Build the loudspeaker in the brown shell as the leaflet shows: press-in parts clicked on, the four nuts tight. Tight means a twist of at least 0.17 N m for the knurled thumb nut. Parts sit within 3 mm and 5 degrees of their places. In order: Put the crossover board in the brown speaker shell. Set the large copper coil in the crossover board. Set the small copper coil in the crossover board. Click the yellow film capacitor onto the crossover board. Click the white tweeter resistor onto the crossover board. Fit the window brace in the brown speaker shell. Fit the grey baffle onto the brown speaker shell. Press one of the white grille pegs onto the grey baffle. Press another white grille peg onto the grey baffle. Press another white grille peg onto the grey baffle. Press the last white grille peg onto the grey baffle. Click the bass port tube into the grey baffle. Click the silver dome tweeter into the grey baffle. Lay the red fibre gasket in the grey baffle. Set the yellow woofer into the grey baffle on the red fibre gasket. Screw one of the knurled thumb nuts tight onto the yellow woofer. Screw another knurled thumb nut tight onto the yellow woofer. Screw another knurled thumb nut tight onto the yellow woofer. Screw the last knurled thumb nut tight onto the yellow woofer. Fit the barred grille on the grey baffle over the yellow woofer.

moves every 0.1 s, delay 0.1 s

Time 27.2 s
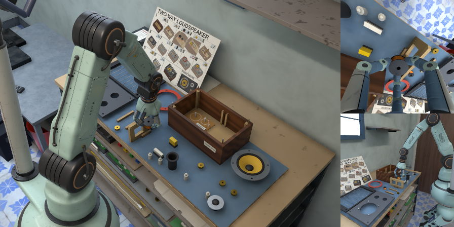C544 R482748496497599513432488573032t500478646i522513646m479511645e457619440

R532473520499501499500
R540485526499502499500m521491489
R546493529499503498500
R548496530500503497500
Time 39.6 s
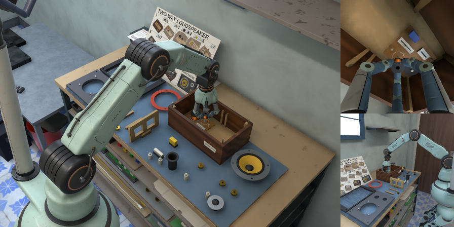C544 R539760517506600505415503553019t500483645i516509646m485509645e486652461

R500517500i480490488m518491490
R500516500
R500512500
R499506500
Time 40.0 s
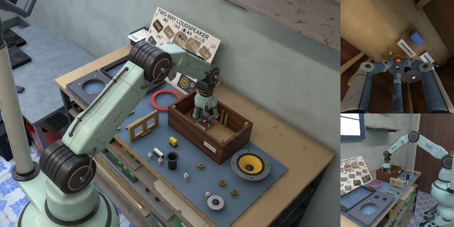C544 R539766518505600505415502553019t500483645i516509646m485509645e487656462

R499502500
hold
hold
Rt500510495i486492493m515494493
Rt500504499i495497498m505498498
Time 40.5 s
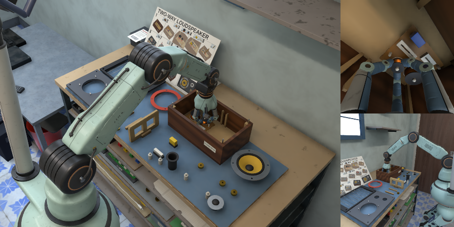C544 R539768518505600505415502553019t500483645i515509645m485508646e487657463

Rt500499500i501500500m499500500
Rt500497500i503502500m497501500
Rt500495500i504503500m496502500
Rt500493500i507504501m494505500
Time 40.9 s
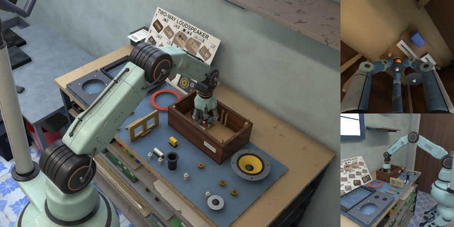C544 R539768518505600505415502553023t500481646i516510645m482509646e487657463

Ri509505502
Ri509505502
R500498500i509505502
R500486499i509505503
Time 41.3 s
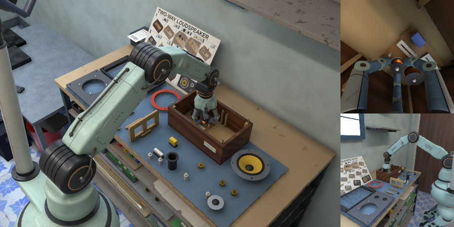C544 R539768518506600505415502553034t500474646i520512645m477513646e487657463

R499472499t500499501i509504503
R499460499501501500500i502501501
R498455499500504501500t500504500i495497499m503498500
R496461496500510501500t500504500i494496499
